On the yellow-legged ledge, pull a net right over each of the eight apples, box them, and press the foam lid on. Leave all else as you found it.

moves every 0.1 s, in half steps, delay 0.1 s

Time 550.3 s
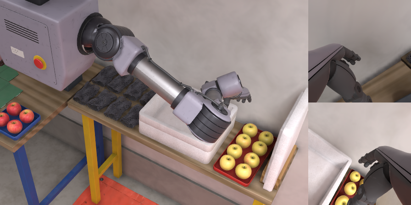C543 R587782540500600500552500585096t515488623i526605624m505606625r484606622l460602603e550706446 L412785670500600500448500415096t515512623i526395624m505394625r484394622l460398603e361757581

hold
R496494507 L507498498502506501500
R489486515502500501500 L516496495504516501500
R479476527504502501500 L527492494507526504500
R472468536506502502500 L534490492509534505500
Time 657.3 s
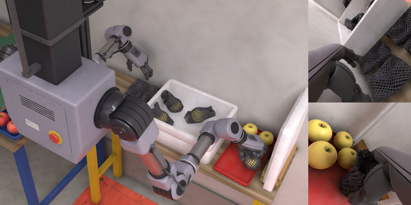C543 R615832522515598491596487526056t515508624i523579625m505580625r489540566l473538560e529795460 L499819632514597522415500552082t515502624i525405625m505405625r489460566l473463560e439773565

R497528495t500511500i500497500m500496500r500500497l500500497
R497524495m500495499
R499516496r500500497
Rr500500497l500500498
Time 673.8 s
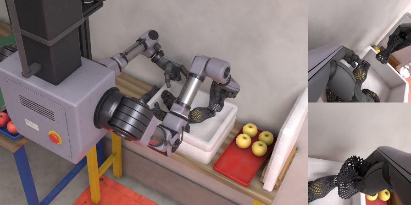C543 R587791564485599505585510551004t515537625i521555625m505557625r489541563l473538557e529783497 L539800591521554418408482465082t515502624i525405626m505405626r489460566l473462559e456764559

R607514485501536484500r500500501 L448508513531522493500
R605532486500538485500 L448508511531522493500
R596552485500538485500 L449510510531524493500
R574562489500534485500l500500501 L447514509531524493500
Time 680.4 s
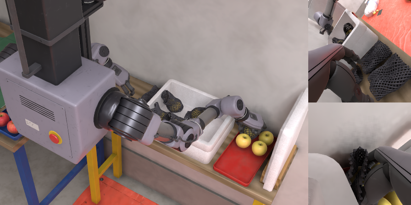C543 R620838562505600508599495512056t515510624i523580626m505582626r488541561l473539555e536778498 L480819600514597522415500552082t515502624i525405626m505405626r489460566l473462559e425795535

hold
R496502499t500506500i500498499m500497499r500500501l500499501
R496500499t500500501i500504500m500502500r500499504l500499503
R496490499t500495501i501507500m500505500r500499505l500499504
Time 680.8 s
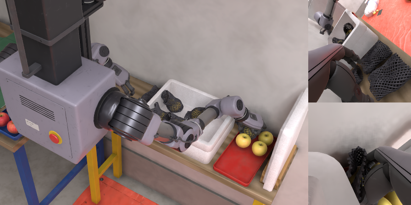C543 R620838562505600508599495512058t514510624i524582626m505584626r489541562l473538557e536779498 L480819600513597522415500552082t515502624i525405626m505405626r489460566l473462559e425795535

R498480499i501507500m500505500r500499505
R498470499t501495500
R499466498m500502499r500500501
R499466498m500500499
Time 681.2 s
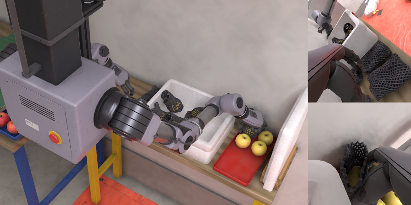C543 R619832561505600508599494512070t515505625i524589626m505589625r489540567l473538559e535780497 L479819600513597522415500552082t515502624i525405626m505405626r489460566l473462559e425795535

R501474498t500503500i500499500m500498500r500500499
R500486500t500504500i500498500r500500497l500500498
R500494500t500504500m500498500
Rt500499500i500500499m500501500r500500501l500500501
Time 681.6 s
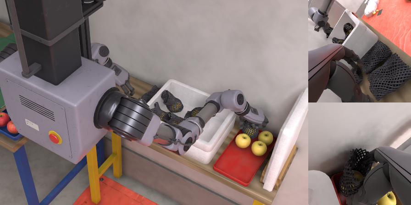C543 R619829561505600508599494512066t515507625i524588626m505587625r489540565l473538558e535780496 L480819600513597522415500552082t515502624i525405626m505405626r489460566l473462559e425795535

Ri500501500
Rt500501500i500499500m500498500
R502504501t500505500i499494500m500494500
R503506503t500509500i499491500m500491500
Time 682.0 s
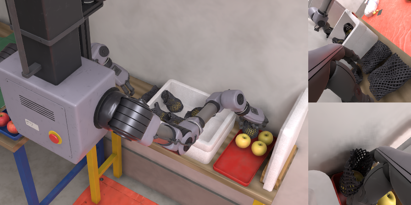C543 R619829561505600508599494512065t515507625i524587625m505586625r489540566l473538560e535780496 L479819600513597522415500552082t515502624i525405626m505405626r489460566l473462559e425795535

R503510503t500511500i499490500m500489500
R503512503i500495500m500495500
R500518500t500498500i500495500m500495500
R498526499t500502499i500499500m500498499r500500499l500500499
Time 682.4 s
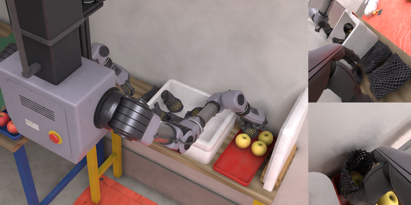C543 R620830562505600508599494512053t515511625i523578625m505579626r489540566l473538560e536779497 L480819600513597522415500552082t515502624i525405626m505405626r489460566l473462559e425795535

R496532499t501508499i500497500m500496499r500500497l500500497
R496532499
R496530499r500500497l500500497
R494528498r500500497l500500498
